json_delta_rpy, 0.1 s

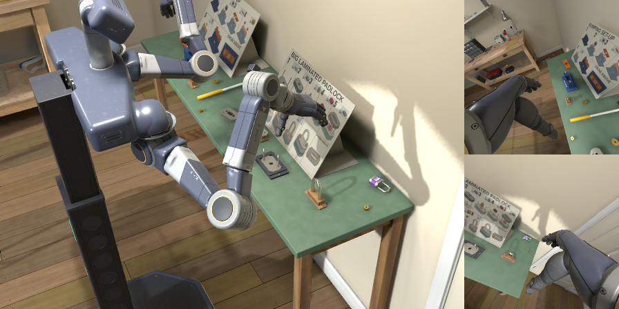R 457 -307 410, 9 15 -99, 100 -3 8, 96, tips 15 -12 123, 21 106 124, 4 106 125, -13 107 122, -28 104 102. L 436 491 386, 21 4 -98, 18 -98 0, 96, tips 15 12 123, 21 -106 124, 4 -106 125, -13 -107 122, -28 -104 102. Base. Camera -192 -1357 1346, 30 70 -64, 90 -43 -5

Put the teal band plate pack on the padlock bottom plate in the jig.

{"right": {"position": {"x": 0.0, "y": -0.5, "z": -0.1}}, "left": {"position": {"x": 0.0, "y": -0.5, "z": 0.2}}, "base": {"forward": 20.9, "left": -18.4, "turn_left": -0.1}}
